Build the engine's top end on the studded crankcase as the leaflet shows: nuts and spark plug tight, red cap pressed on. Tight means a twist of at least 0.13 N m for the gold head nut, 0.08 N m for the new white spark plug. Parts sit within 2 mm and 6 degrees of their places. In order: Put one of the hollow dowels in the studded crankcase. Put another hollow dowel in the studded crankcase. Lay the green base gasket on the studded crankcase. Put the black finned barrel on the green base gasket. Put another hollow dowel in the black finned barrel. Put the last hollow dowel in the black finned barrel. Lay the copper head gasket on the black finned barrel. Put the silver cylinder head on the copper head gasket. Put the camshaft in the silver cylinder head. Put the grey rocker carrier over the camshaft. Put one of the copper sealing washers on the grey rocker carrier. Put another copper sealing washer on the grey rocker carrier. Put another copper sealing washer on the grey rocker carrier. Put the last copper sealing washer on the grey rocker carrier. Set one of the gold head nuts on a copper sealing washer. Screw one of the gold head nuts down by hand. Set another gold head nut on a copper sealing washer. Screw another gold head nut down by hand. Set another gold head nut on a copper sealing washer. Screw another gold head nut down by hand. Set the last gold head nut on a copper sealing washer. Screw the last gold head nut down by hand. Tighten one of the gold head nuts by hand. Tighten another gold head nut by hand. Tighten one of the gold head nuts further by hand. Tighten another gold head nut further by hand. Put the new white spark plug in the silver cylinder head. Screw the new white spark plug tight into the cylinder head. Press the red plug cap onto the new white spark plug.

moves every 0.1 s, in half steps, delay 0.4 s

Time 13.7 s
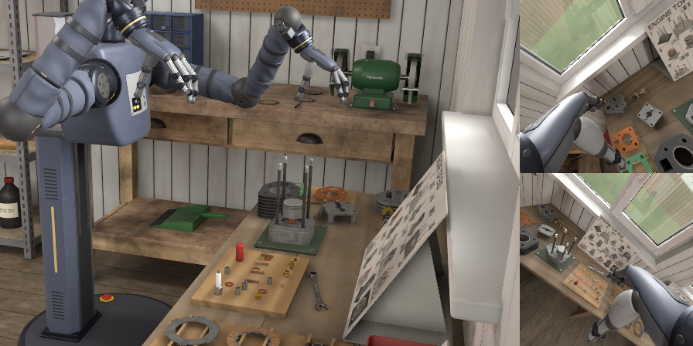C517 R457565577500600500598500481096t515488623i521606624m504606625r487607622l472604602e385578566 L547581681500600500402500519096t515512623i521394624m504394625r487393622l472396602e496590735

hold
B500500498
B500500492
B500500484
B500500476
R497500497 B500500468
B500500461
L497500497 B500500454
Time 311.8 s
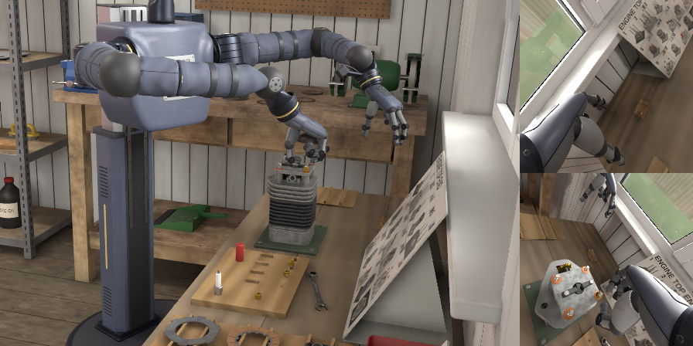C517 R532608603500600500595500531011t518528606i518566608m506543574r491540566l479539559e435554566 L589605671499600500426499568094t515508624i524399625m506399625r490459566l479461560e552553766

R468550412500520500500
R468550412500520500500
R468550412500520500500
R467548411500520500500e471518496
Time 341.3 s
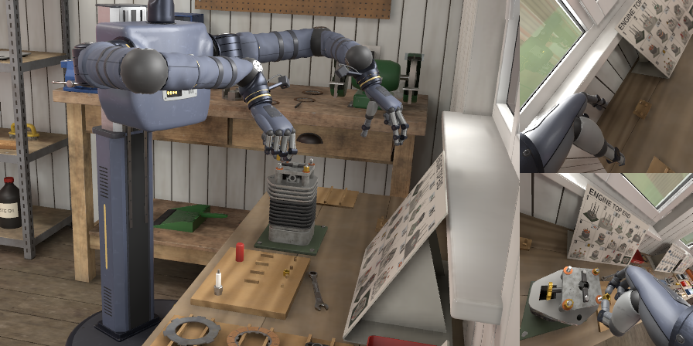C517 R518609613500600500565500424003t518533607i518558608m506544566r490542559l479541553e447553572 L588605671499600500426499568094t515508624i524399625m506399625r490459566l479461560e552553766

R500514500
R500512500
R500506500
R500502500
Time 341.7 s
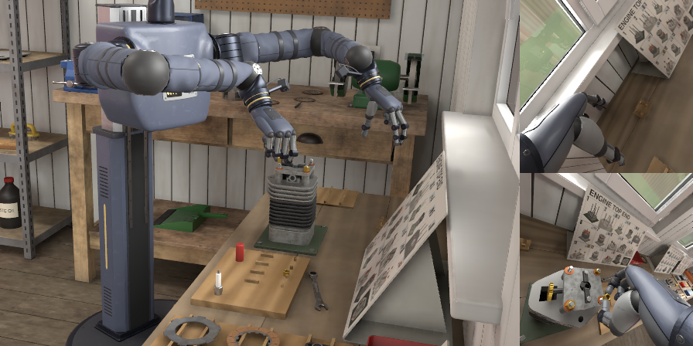C517 R519611613502600498565497424003t518533607i518558608m506544567r490542560l479540554e448554573 L588605671499600500426499568094t515508624i524399625m506399625r490459566l479461560e552553766

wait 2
Ri500499500
Rt500500501i500500501
Rt500498500i500502500
Rt500496501i500503499
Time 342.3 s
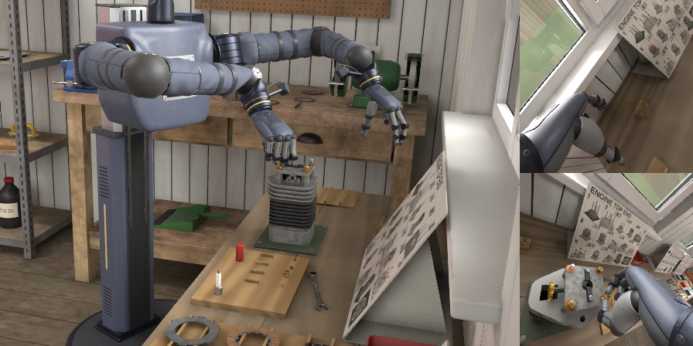C517 R519612613502600498565497424004t518532607i518559608m506544567r490542560l479540554e448555573 L588605671499600500426499568094t515508624i524399625m506399625r490459566l479461560e552553766

hold
Rt500499500i499503500m500500501r500500501l500500501
Rt500501499m500500504r500499503
Rm500500505r500499504l500500503
Rm500500505r500498503l500500503
Rm500500502r500499503l500500502
Rm500500502r500500502l500500502
R502500504501500501500r500500502
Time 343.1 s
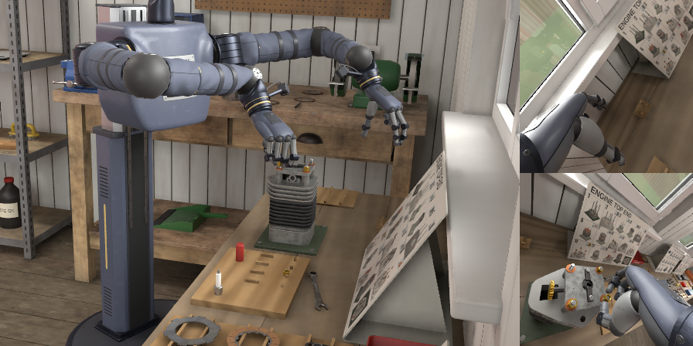C517 R519613613502600498565497424008t518530607i518563608m506543569r490541561l479540555e448555573 L588605671499600500426499568094t515508624i524399625m506399625r490459566l479461560e552553766

R506500508503500503500
R505500515503500503500m500500501l500499501
R497502524
R489500515
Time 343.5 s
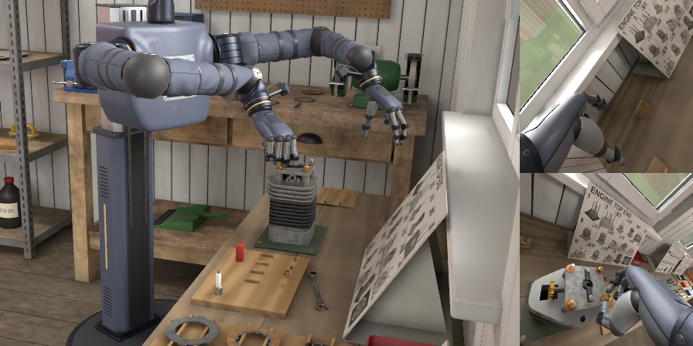C517 R519612613502600498565498424008t518531607i518563608m506543573r490540565l478540558e449555573 L588605671499600500426499568094t515508624i524399625m506399625r490459566l479461560e552553766

R485500492
R481500480l501500500
R469500478501502501500
R474500466
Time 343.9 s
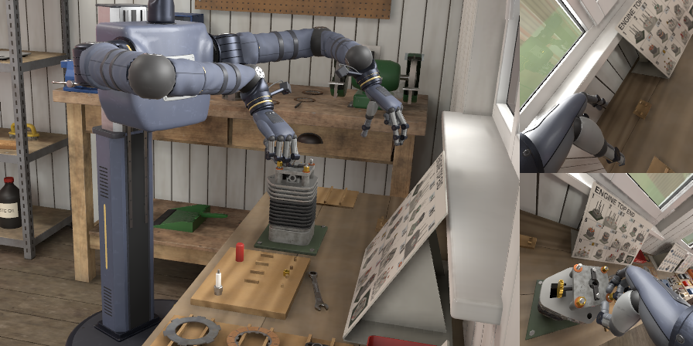C517 R519613617500600499565499424007t518531607i518563608m507543574r490540566l478539559e451555574 L589605671499600500426499568094t515508624i524399625m506399625r490459566l479461560e552553766

R493500445e474492487 L491494492
R501500445i499501501 L488492489
R506498484i499500501
R522498517t500501500
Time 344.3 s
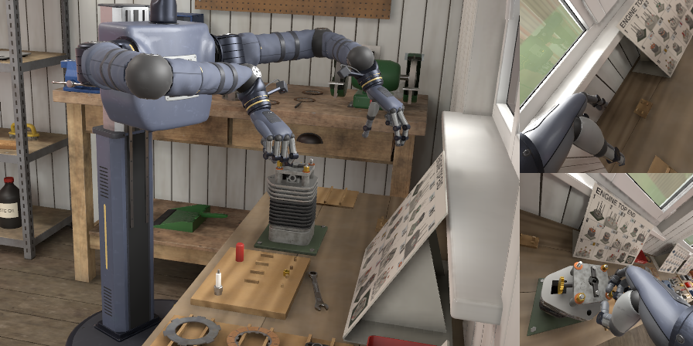C517 R518613616500600501567500426007t518531606i519562607m507543574r490540566l479539559e447556572 L590606673499600500426499567094t515508624i524399625m506399625r490459566l479461560e552553767

R534500528 L509506511
R524500533i500500499 L506504511
R498498538500500497500t507502498 L502502504
R477502525t503502498
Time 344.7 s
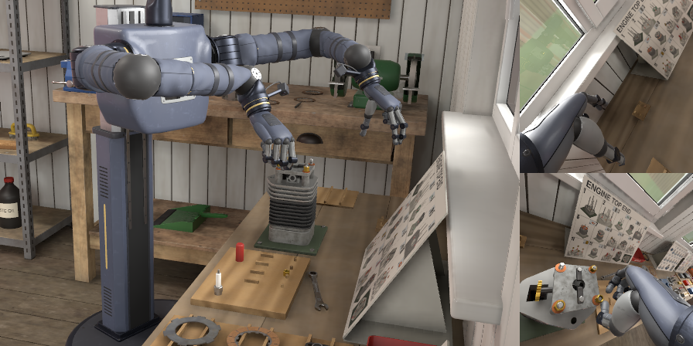C517 R519613609500600500564500423007t514531606i518563608m507543574r490540566l479539559e446555572 L588604669500600500427499568094t515508624i524399625m506399625r490459566l479461560e553554766

R476500497
R475500480 L496496496
R469500478t500500501
R474500469e472494483
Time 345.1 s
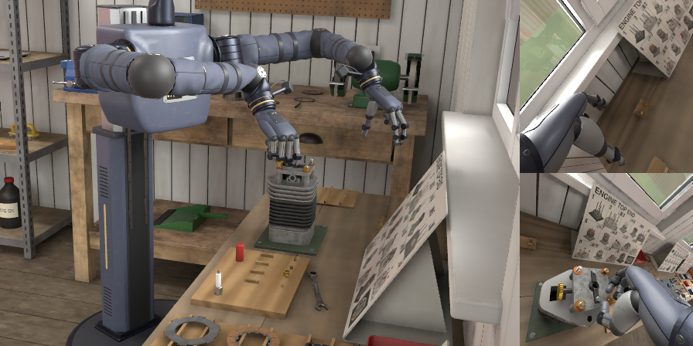C517 R519613617501600500565500424007t518531606i518563608m507543574r490540566l479539559e450555574 L589605672499600500426499568094t515508624i524399625m506399625r490459566l479461560e552554767

R493502451e478492488 L493494493
R515500465i500496499
R523502502i500499500
R530498524 L507504507
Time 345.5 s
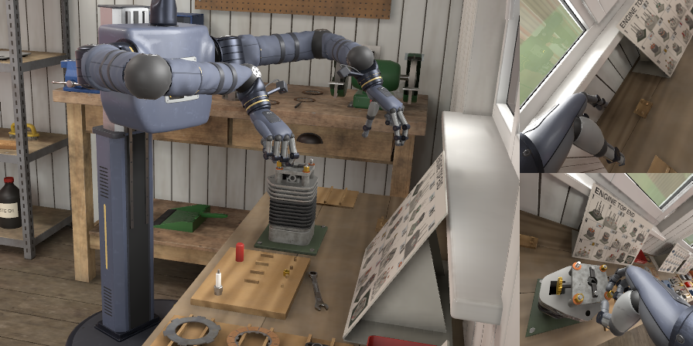C517 R516613613500600500565500424008t518531607i518565608m507543574r490540566l479539559e446555571 L589605672499600500426499567094t515508624i524399625m506399625r490459566l479461560e552553767

R531500522 L503502506
R518498525t505502499
R495498533t505504497 L503500500
R477502525 L503504500
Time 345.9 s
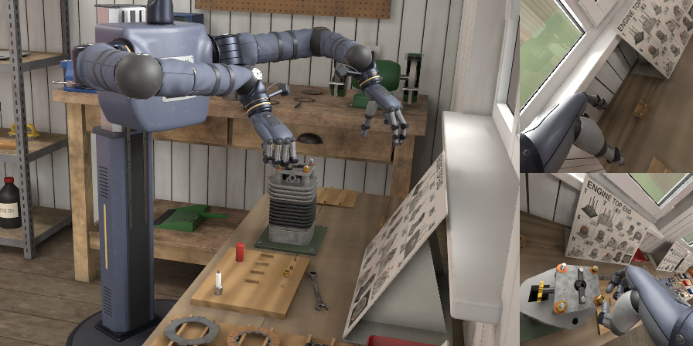C517 R519613611500600500565500424008t513530607i518562608m507543574r490540566l479539559e447555572 L589605671499600500427499568094t515508624i524399625m506399625r490459566l479461560e552553766

R476500497t500500499 L499500499
R476498481t499499500
R471500479t499499501
R474502469
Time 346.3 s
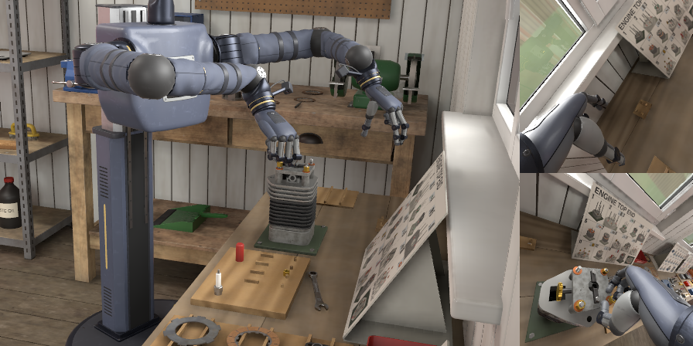C517 R519613617500600500565500424006t518532606i518562608m507543574r490540566l479539559e450555574 L589605671499600500426499568094t515508624i524399625m506399625r490459566l479461560e552553767

R492502449e474496484 L491494492
R509498463i500496499e493496496
R520500499i500499500e515496508 Le500502500
R530502524 L506506508
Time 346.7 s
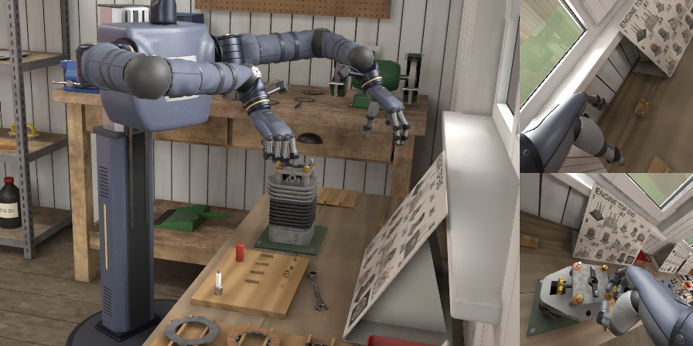C517 R517613614500600500566500425008t518531606i518565609m507543574r490540566l479539559e446556571 L590606672499600500426499567094t515508624i524399625m506399625r490459566l479461560e552553767

R532500521
R520496523 L502498504
R492500530t504504498
R474502525t501502499
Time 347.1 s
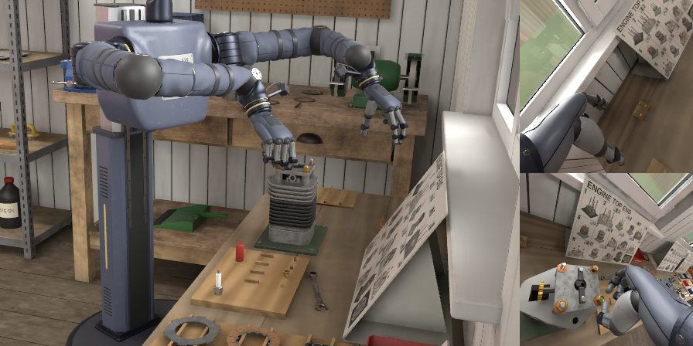C517 R519613611500600500565501424008t514530607i518562608m507543574r490540566l479539559e447555572 L588605670499600500427499568094t515508624i524399625m506399625r490459566l479461560e552553766

R474498499 L499500499
R476498481
R472500477t500499500
R476500467i499500499
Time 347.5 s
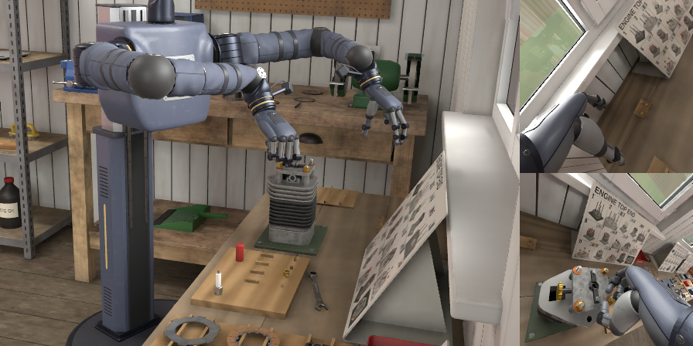C517 R519613617501600500565500424006t518532606i518562608m507543574r490540566l479539559e450555574 L589605671499600500426499568094t515508624i524399625m506399625r490459566l479461560e552553767

R493500445e474490487 L491494492
R503500446e485492492 L488492489e501496496
R501498472i498503501 L489494488e501496499
R517498505t498502499 Le501500499
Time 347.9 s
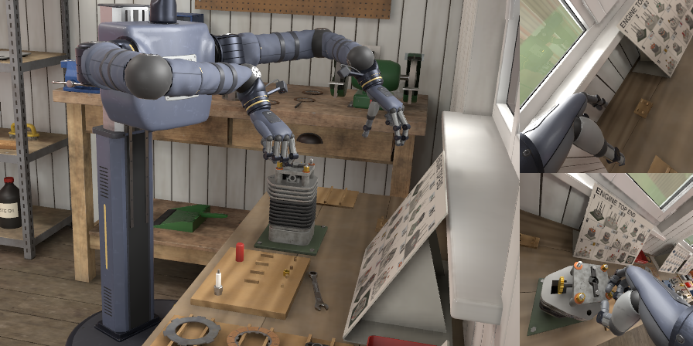C517 R518613616501600501567500426006t518531606i519562608m507543574r490540566l479539559e447556572 L590606673499600500426499567094t515508624i524399625m506399625r490459566l479461560e552553767

R534502519 L506506508
R526500528 L509504511
R498498536t505504498 L505502507
R476500524
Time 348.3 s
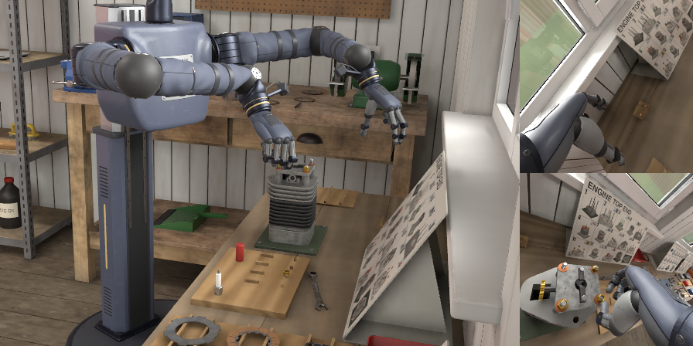C517 R518613610500600500565500424008t516530607i518563608m507543574r490540566l479539559e447555572 L587604669500600500427499568094t515508624i524399625m506399625r490459566l479461560e553553766

R474500496t501500500 L496496496
R476500481
R471500479i500499500 L500500497
R474502469
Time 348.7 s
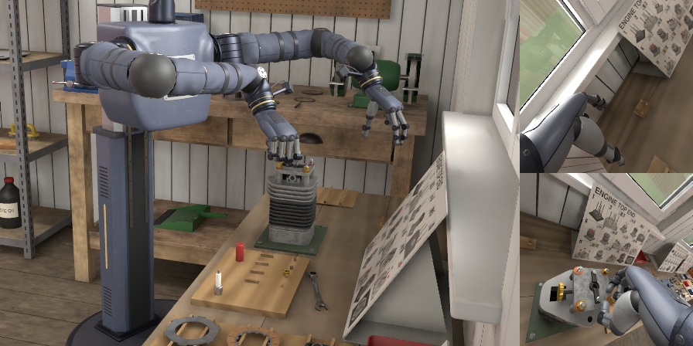C517 R519613617500600500565500424006t518532606i518563608m507543574r490540566l479539559e451555574 L589605672499600500426499568094t515508624i524399625m506399625r490459566l479461560e552553767

R499500459i500494498 L491494492
R521498471
R526500504i500499500e518494510 L504502504
R525502523
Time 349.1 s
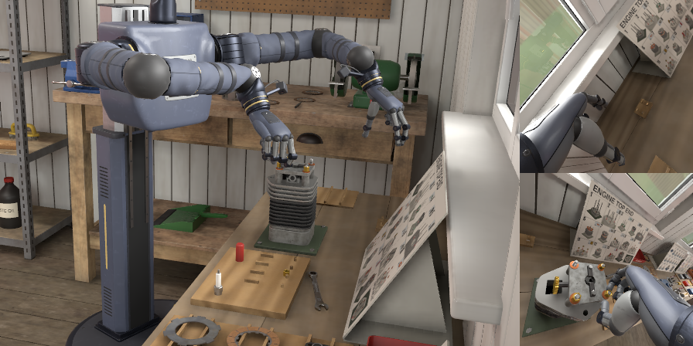C517 R516613613500600500565500424008t518532606i518565609m507543574r490540566l479539559e446555571 L589605671499600500426499568094t515508624i524399625m506399625r490459566l479461560e552553767

R529500521i500501500
R521500527 L499500501
R501500544t511501500
R488502535t510502498 L509506505
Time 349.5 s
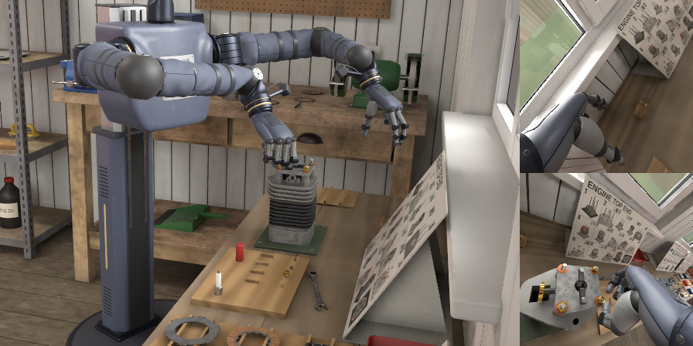C517 R519613610500600500565500424007t511531606i518562608m507543574r490540566l479539559e447555572 L588605671499600500427499568094t515508624i524399625m506399625r490459566l479461560e552553766

R480502501t503501499
R473498479t499500500 L496496496
R469498478
R474500466 L497498494
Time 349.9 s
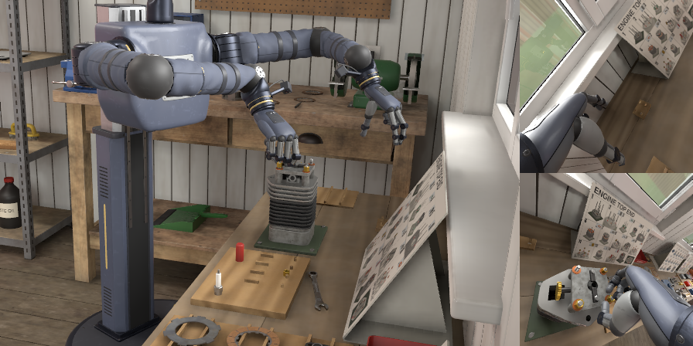C517 R520613617500600500565500424007t519531607i518563608m507543574r490540566l479539559e451555574 L589605672499600500426499568094t515508624i524399625m506399625r490459566l479461560e552553767

R493500445e472490486 L493496493
R500500446499506501500i498499500e485492492 L487492488
R508498485i499499500
R518500516 L501500501
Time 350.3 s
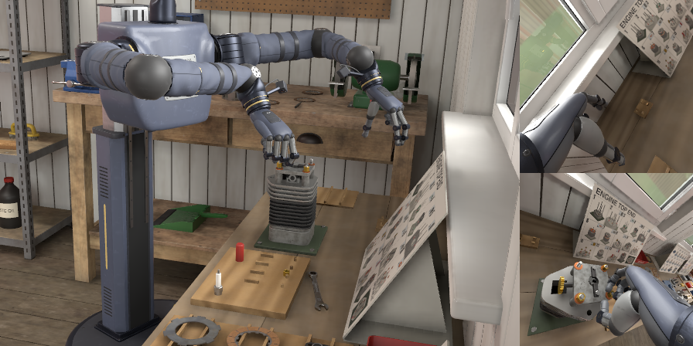C517 R518613616501600501567500426007t518532606i520564608m507543574r490540566l479539559e447556572 L590606673499600500426499567094t515508624i524399625m506399625r490459566l479461560e552553767

R517502520 L509506514
R511500512 L506502511
R506500508501498499500 L500498503
Rt507501500 L500500500
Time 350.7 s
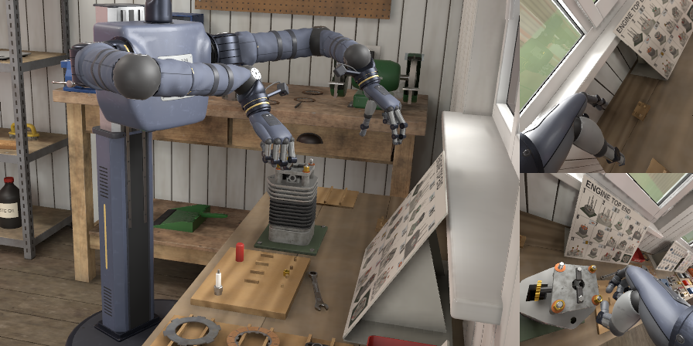C517 R518613609500600500564500423007t515531606i518563608m507543574r490540566l479539559e446555572 L588604669500600500427499568094t515508624i524399625m506399625r490459566l479461560e553553766

Rt506501499
Rt505502498 L503502500
R508498500t504503498 L501502496
R520498502
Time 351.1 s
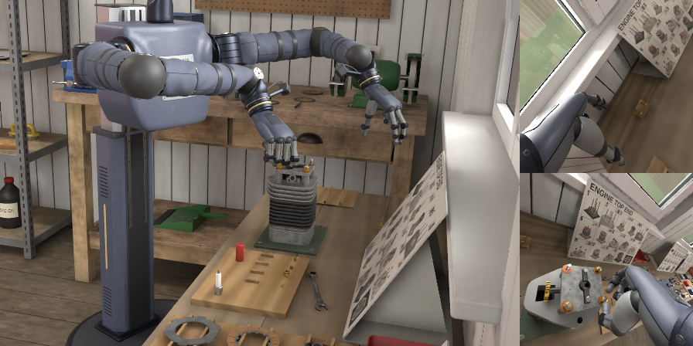C517 R519613611500600501565500424008t516530607i518563608m507543574r490540566l479539559e447555572 L588604671499600500426500568094t515508624i524399625m506399625r490459566l479461560e552553767

R516500512
R490500529t499504498
R473500530t498501500
R473500503t497499501
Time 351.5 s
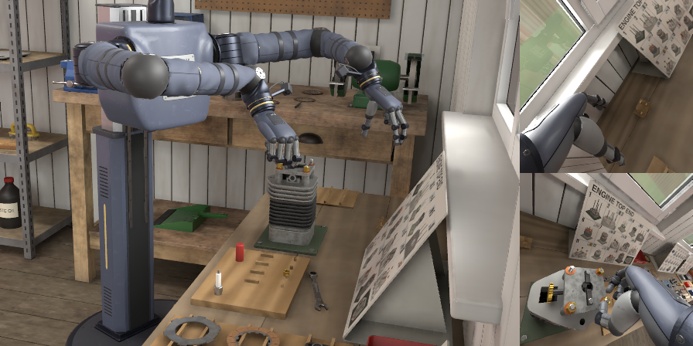C517 R521613612500600500565500424009t521530607i518563608m507543574r490540566l479539559e449555573 L588605671499600500426499568094t515508624i524399625m506399625r490459566l479461560e552553766

R478500483
R472500477499502501500e474494484 L499498499
R473500467e474490487
R490500448 L490494493e501498496
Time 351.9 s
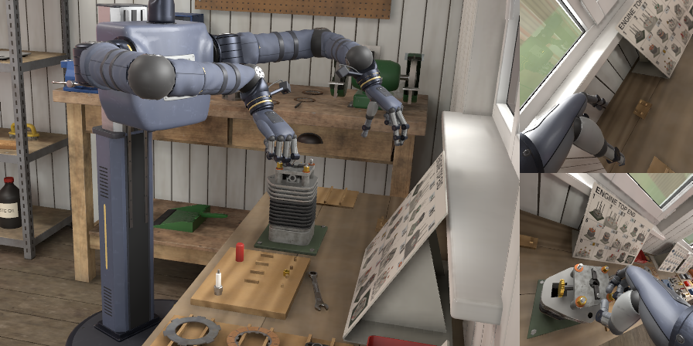C517 R518613617501600501566500425006t519532606i518563608m507543574r490540566l479539559e449556573 L589605671499600500426499568094t515508624i524399625m506399625r490459566l479461560e552553766

R501500445 L488492489
R500498465i498504502
R514500502i500501500
R534500519t499501499 L506504508
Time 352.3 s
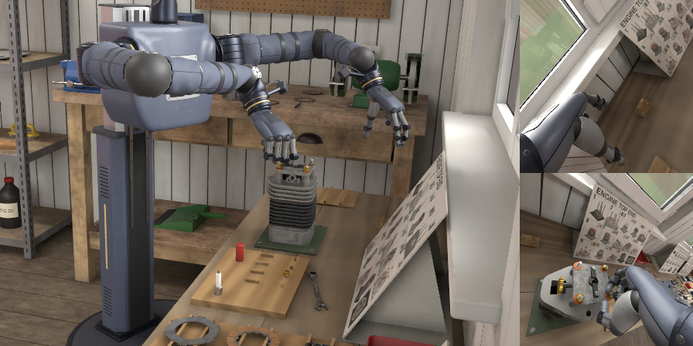C517 R519613615500600500567500426005t518531607i519559606m507543574r490540566l479539559e447555572 L590606673499600500426499567094t515508624i524399625m506399625r490459566l479461560e552553767

R528500528
R503500538t506503497 L505502507
R479502527t503503497
R473500500t501501499
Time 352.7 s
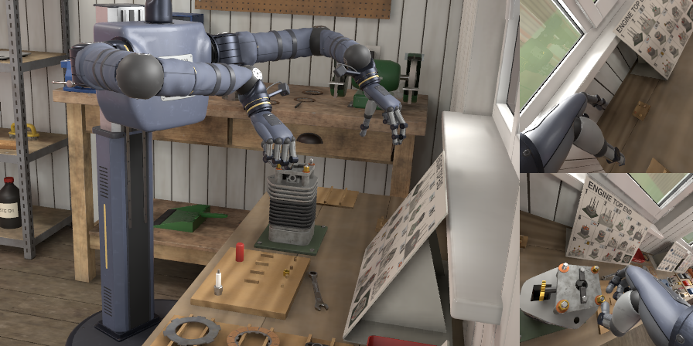C517 R520613611500600500565500424009t512529608i518563608m507543574r490540566l479539559e448555573 L588604670500600500427499568094t515508624i524399625m506399625r490459566l479461560e553553766

R476498481 L497498497
R472500477t500499501 L498500496
R473500470
R491502457i499495499
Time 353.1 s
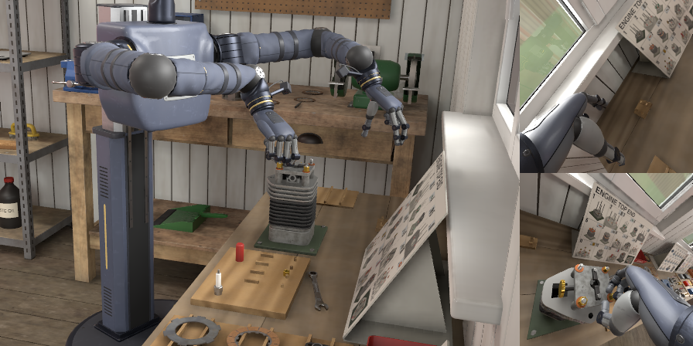C517 R519613617501600500565500424006t518532605i518563608m507543574r490540566l479539559e450555574 L589605671499600500426499568094t515508624i524399625m506399625r490459566l479461560e552553767

R517500467i500496499 L493494496
R527500500i500499500e513496506 L501500501
R528500523e528490517 L506504505
R528498523e529494518
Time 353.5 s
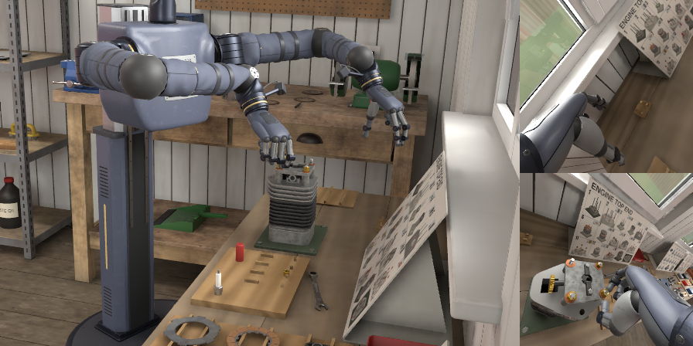C517 R516613610500600500565500424007t518531606i518563608m507543574r490540566l479539559e445555570 L588605671499600500426499568094t515508624i524399625m506399625r490459566l479461560e552553766

R521498527e529500518 L500500503
R502500542t511500500
R489502542t513501500 L507506507
R482502508t504501500
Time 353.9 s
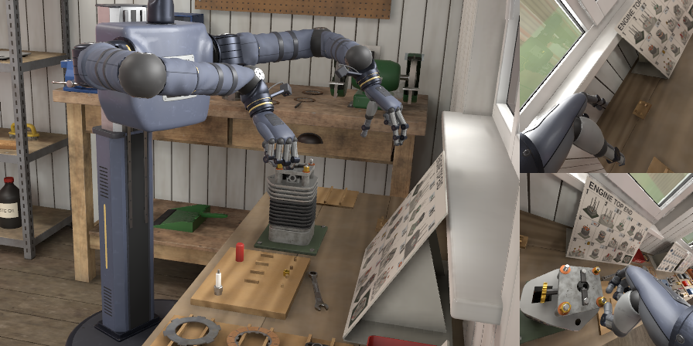C517 R520613610500600500565500424007t509531606i518562608m507543574r490540566l479539559e448555572 L588605671499600500427499568094t515508624i524399625m506399625r490459566l479461560e552554766

R476498481t499500500 L497498497
R470498476 L494496492
R473500467t498500500 L495496493
R492500447 L493496493
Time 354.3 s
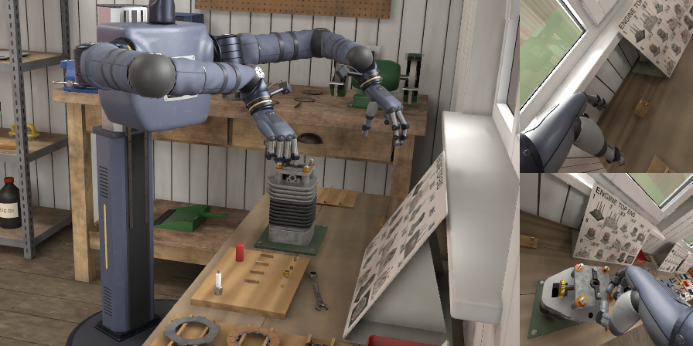C517 R519613617500600500565500424006t520531606i518562608m507543574r490540566l479539559e450555573 L589605672499600500426499568094t515508624i524399625m506399625r490459566l479461560e552553767

R503498443i498502500 L488494489
R501498463i498507502
R510500498i499502501 L494496489
R532500515 L504502504
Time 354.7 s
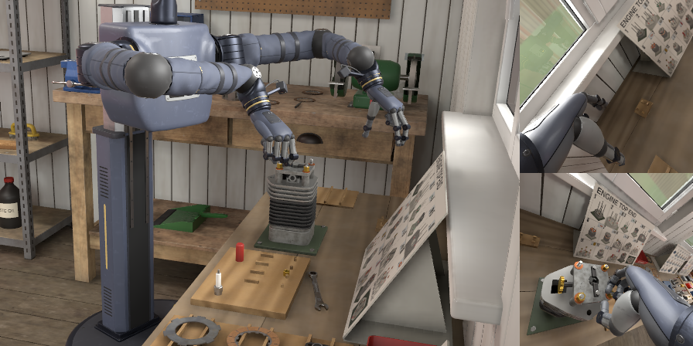C517 R519613615500600500567500426004t518531607i520557606m507543574r490540566l479539559e447555572 L590605673499600500426499567094t515508624i524399625m506399625r490459566l479461560e552553767

R529500521t501502498e523496513 L511504512
R510500519e512492508 L508504510
R490502508t504504497
R480502498t501501499
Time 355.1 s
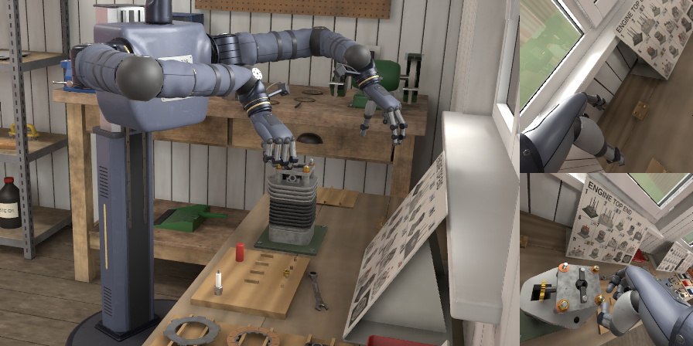C517 R519613611500600500565500424009t512529608i518563608m507543574r490540566l479539559e448556573 L587604670500600500427499568094t515508624i524399625m506399625r490459566l479461560e553553766

R485496492 L496494496
R493498496t500499501 L497498497
hold
hold
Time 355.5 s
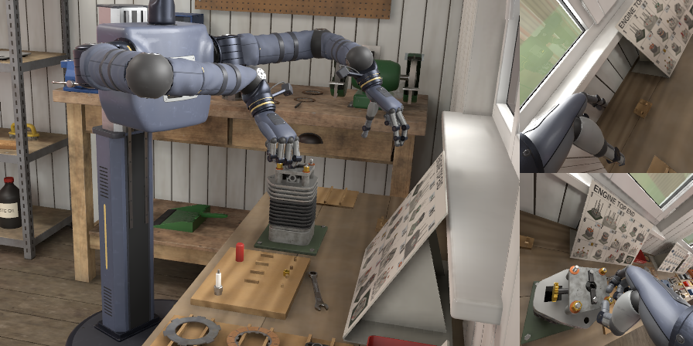C517 R519613613500600500565500424006t518532606i518563608m507543574r490540566l479539559e449555573 L589605671499600500426499568094t515508624i524399625m506399625r490459566l479461560e552554767

hold
R503500506
R508498512
R504500520
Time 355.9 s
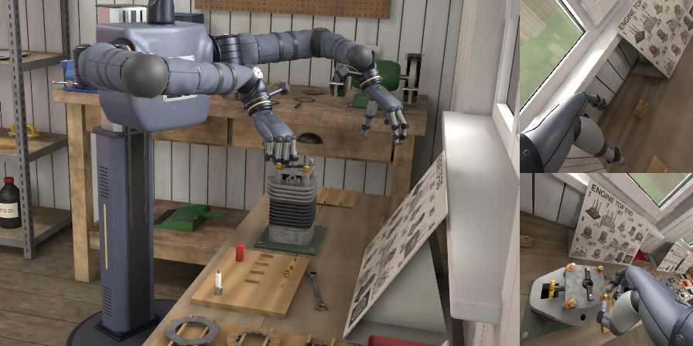C517 R519613613500600500565500424007t518532606i518563608m507543574r490540566l479539559e448555572 L589605671499600500426499568094t515508624i524399625m506399625r490459566l479461560e552554766

R496500523
R488500505
R484500485
R476500479
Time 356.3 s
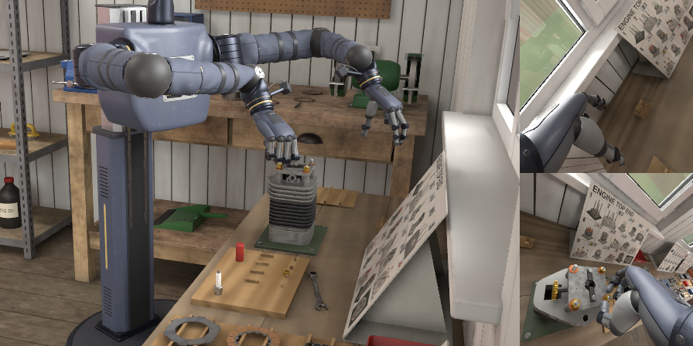C517 R519613615500600500565500424007t518532607i518563608m507543574r490540566l479539559e450555574 L588605671499600500426499568094t515508624i524399625m506399625r490459566l479461560e552554766

R468500476i500499499
R482502460
R512500460i500495498 L491494495
R526500486e507494504
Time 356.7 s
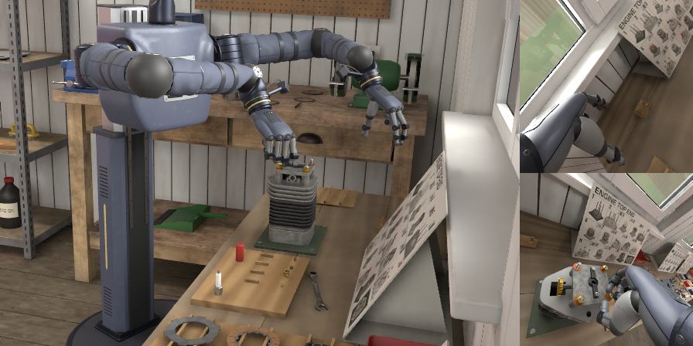C517 R518612616501600500566500425008t518532607i518565609m507543574r490540566l479539559e448555573 L589605672499600500426499568094t515508624i524399625m506399625r490459566l479461560e552554767

R526500516i500499500 L506504505
R527500524i500501500
R527500524i500501500
R510500536t508501500 L501500501
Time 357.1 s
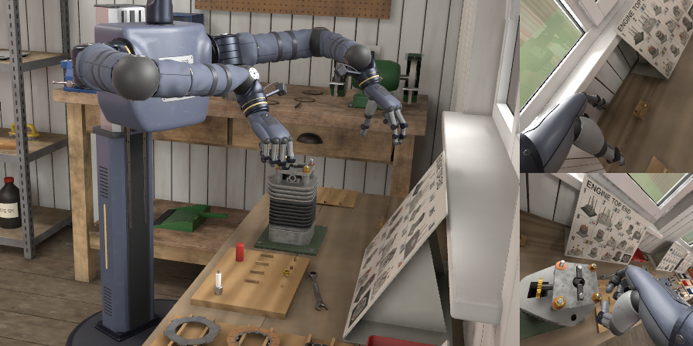C517 R518613609500600500565500424007t517531607i518562608m507543574r490540566l479539559e445555571 L588604670500600500426499568094t515508624i524399625m506399625r490459566l479461560e552553766

R491502546t513501499 L507504504
R484502521
R481500488t502500500
R470498476t498500500 L493496493
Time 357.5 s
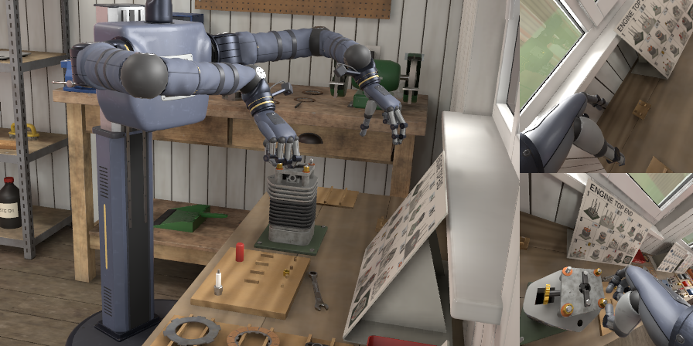C517 R520612613501600501565500424008t513531607i518563608m507543574r490540566l479539559e449555574 L587604670500600500427500568094t515508624i524399625m506399625r490459566l479461560e552553766

R468500476
R484502458e472492486 L496498496
R506502454i499495498 L493494493
R519498482
